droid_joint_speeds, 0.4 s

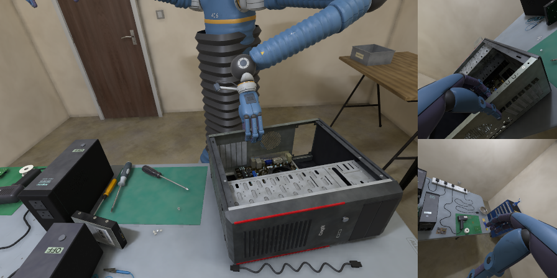R joints 106 19 -84 75 -109 84 -124, 870 12 627, 0 0 -100, 100 0 0, 116, tips 15 -27 139, 23 111 142, 6 111 142, -11 112 137. L joints 82 86 -104 114 40 -73 101, 556 650 164, 0 0 -100, -54 -84 0, 25, tips 15 -24 146, 22 -61 138, 6 -68 140, -10 -73 138. Torso joints 472. Camera 1057 1096 598, -50 -67 -55, -76 64 -9

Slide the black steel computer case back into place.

[0.00, 0.00, 0.00, 0.01, 0.00, 0.00, 0.00, 0.00, 0.000, 0.000, 0.000, 0.000, 0.000, 0.000, 0.000, 0.000, 0.000, 0.000, 0.000, 0.000, 0.00, 0.00, 0.00, 0.00, 0.00, 0.00, 0.00, 0.64, -0.003, 0.084, -0.007, 0.003, -0.023, 0.011, 0.000, -0.004, 0.005, 0.000, 0.008, 0.000, 0.000]
